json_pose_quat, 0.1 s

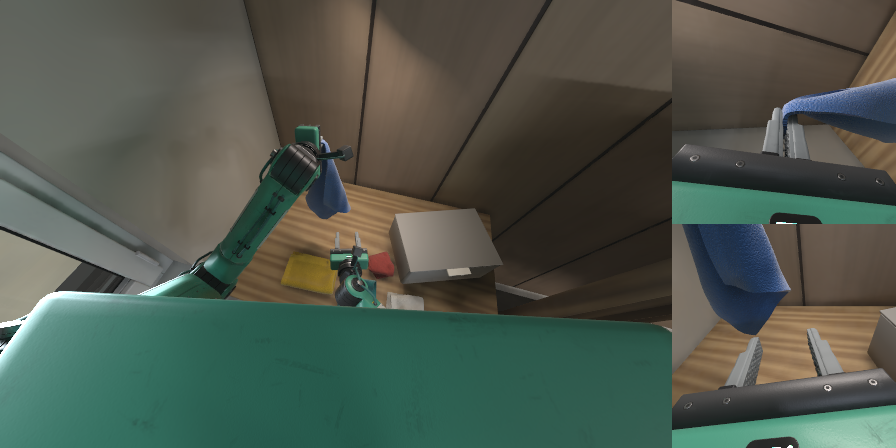R 483 -14 1048, 96 7 -28, 7 -100 1, 52. L 617 77 1314, 91 -10 -40, -41 -2 -91, 3. Base. Head 3 58. Camera 123 4 1702, 53 3 -85, 5 -100 0
{"right": {"position": [0.483, -0.014, 1.048], "rotation": [0.019, -0.799, -0.030, -0.600], "gripper": 0.052}, "left": {"position": [0.617, 0.077, 1.314], "rotation": [0.352, -0.578, 0.606, -0.418], "gripper": 0.003}, "base": [0.000, 0.000, 0.000], "head": [0.052, 1.012]}

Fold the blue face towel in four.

{"left": {"position": [0.617, 0.077, 1.315], "gripper": 0.005}, "head": [0.050, 1.011]}
